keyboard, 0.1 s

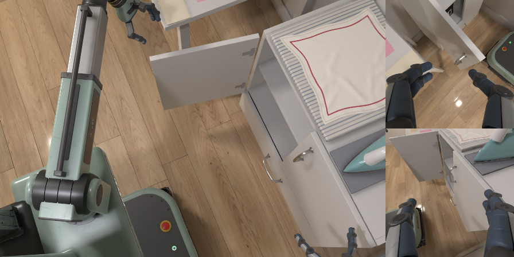R 347 1165 20, -7 58 81, 100 3 7, 126, tips 0 -75 146, 12 74 147, -12 74 147. L -167 1180 683, 48 86 -15, -44 9 -89, 70, tips 0 45 146, 12 -41 147, -12 -41 147. Camera 2022, -2 96 28, 100 2 0

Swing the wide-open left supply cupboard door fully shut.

L> d20 f12 w2 e3 j2 x4 thumb 0 -1 0
